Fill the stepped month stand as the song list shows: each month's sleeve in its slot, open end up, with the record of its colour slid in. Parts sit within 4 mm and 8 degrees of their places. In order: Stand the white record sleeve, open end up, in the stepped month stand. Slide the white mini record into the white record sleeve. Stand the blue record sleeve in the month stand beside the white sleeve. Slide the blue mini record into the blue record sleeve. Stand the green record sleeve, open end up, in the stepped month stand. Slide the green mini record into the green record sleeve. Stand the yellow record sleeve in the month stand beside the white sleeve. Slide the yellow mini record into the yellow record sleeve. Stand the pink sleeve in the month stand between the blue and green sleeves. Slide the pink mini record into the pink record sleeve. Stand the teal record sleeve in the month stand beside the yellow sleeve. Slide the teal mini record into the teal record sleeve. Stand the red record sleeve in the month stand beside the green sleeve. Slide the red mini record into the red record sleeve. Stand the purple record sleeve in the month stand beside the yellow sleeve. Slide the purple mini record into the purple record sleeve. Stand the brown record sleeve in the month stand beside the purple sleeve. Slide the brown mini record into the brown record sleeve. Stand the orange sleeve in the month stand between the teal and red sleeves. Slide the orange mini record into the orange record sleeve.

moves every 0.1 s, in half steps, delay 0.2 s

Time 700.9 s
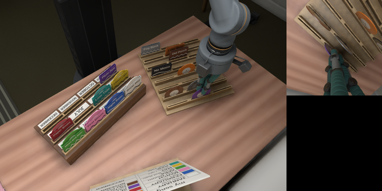C557 R552673368500600500466500594007e522561401

R495442502500496500500
R486420504500492500500
R457424508500490500500
R426442517502488501500
R408460521502486501500
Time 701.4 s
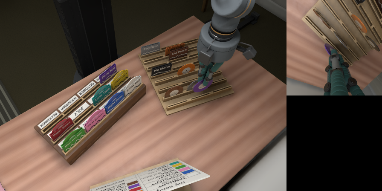C557 R549659368500600499462501592006e519551404

R404472522502486501500
R401478523502486501500
R401480523502486501500
R400482525502486501500
R400482525502486501500
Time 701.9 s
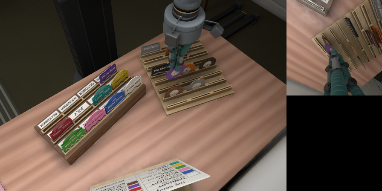C557 R524649374501600499450501587006e503533407

R401482523501486503500
R403484524501486503500
R403486524502486501500
R401488523502486501500e425476510
R399496522502486501500
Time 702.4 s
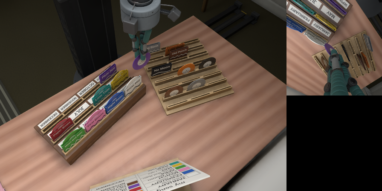C557 R497644381501600499439501579006e484522411

R404510522502486501500
R419532519502486501500
R442550516501486503500
R467548510501490503500
R489534502500492500500
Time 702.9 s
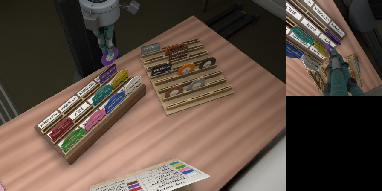C557 R472648386501600500429501570006e466519410

R498516499
hold
hold
hold
R501508498
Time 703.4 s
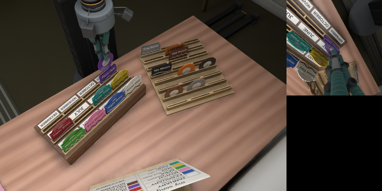C557 R469654387501600500425501567006e465524403

R501514496
R501516496
R501516498
R500524500
R500532500e500528475
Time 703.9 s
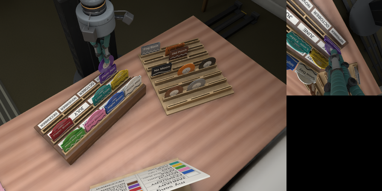C557 R469657386501600500425501567006e465526400

R501534498e494532481
R498534499e489530494
R500528500
R502522501
R503516499
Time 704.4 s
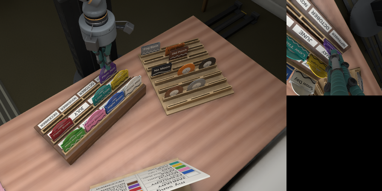C557 R469667386500600500425500567006e466533395

hold
hold
hold
R499502497500500500520
hold
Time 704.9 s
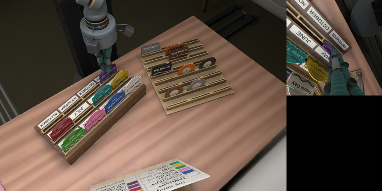C557 R469669387501600500425501567006e465537395

hold
hold
hold
hold
R501492498
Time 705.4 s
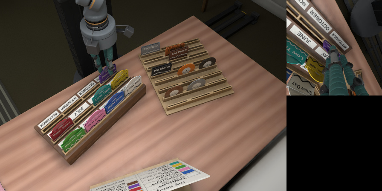C557 R469669386501600500425501567026e464537395

R501476498
R516468508498502499500
R550470520496506499500
R577482529493512495500
R589498531491516495500
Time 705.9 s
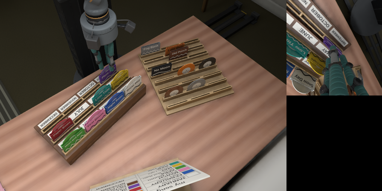C557 R472664387501600499426502568026e465533397

R591504531490516492540
R597506532488518492540
R603508533489520490540
R606508535489520490540
R604510536488518492540
